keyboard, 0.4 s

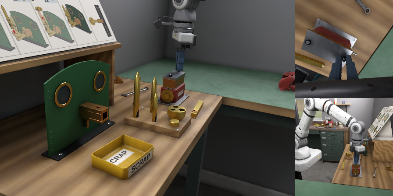R 125 203 932, 0 100 0, -12 0 99, 9. Camera 1132, 2 33 94, 100 -6 0

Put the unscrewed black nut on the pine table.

> a1 s1 q47 x9
